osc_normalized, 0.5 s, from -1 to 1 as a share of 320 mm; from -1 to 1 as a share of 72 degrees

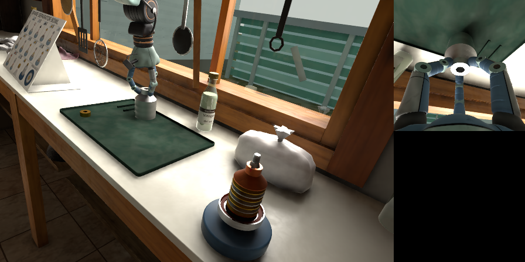R 450 381 103, 15 12 -98, -36 93 5, 33, tips 0 -22 147, 23 14 146, -21 12 147. Base. Camera 326 -442 351, 34 84 -41, 94 -30 16

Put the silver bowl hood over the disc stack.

[-0.002, 0.000, 0.035, 0.000, 0.000, 0.000, 0.74, 0.000, 0.000, 0.000, 0.000, 0.000, 0.000, 0.000, 0.000, 0.000, 0.000, 0.000, 0.000]
